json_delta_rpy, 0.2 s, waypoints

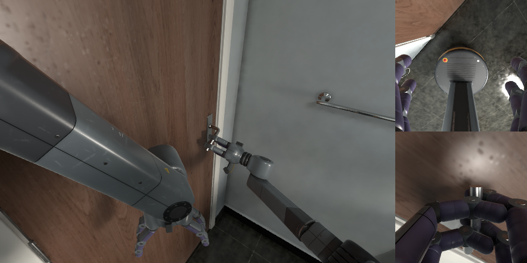R 861 -181 967, 72 70 2, -45 45 77, 0, tips 22 35 118, 22 14 168, -22 6 166, -22 28 119. L 423 11 992, 0 0 -100, 0 -100 0, 151, tips 22 88 176, 22 -88 176, -22 -88 176, -22 88 176. Camera 136 -15 1539, 81 -13 -57, -16 -99 0

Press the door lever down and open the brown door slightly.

{"right": {"position": {"x": 8.5, "y": -5.5, "z": -9.3}, "rotation": {"roll": -7.1, "pitch": -6.5, "yaw": -0.1}, "thumb": {"thumb_x": 0.0, "thumb_y": -4.0, "thumb_z": 1.0}, "index": {"index_x": 0.0, "index_y": -17.3, "index_z": -8.8}, "middle": {"middle_x": 0.0, "middle_y": -15.1, "middle_z": -8.7}, "ring": {"ring_x": 0.0, "ring_y": -3.0, "ring_z": -3.0}}, "left": {"position": {"x": 0.9, "y": 0.5, "z": -0.2}}}
